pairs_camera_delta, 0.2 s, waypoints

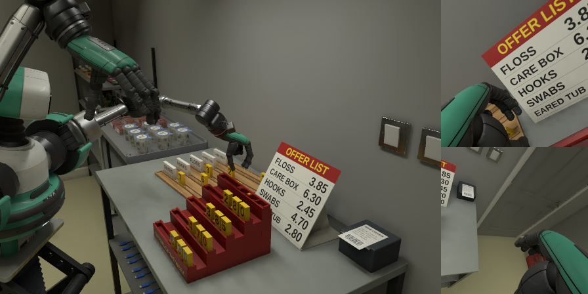R -172 -57 639, 2 94 34, 99 2 -11, 96, tips 15 -12 123, 21 106 124, 4 106 125, -13 107 122, -28 104 102. L 62 62 1224, 2 94 35, -86 20 -48, 32, tips 15 -23 124, 24 -70 125, 7 -70 126, -10 -40 66, -21 -39 60. Base. Camera 660, -1 -94 -34

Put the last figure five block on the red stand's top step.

R: position x=+0 y=+0 z=+0 rotation rx=+0.0 ry=+0.0 rz=+0.0 | L: position x=+4 y=+10 z=+54 rotation rx=+0.0 ry=-1.4 rz=-0.5 grip=+1 thumb thumb_x=+0 thumb_y=+0 thumb_z=+0 index index_x=+0 index_y=+0 index_z=+0 middle middle_x=+0 middle_y=+0 middle_z=+0 ring ring_x=+0 ring_y=+0 ring_z=+0 little little_x=+0 little_y=+0 little_z=+0 | base forward=+0 left=+0 turn_left=+0.0
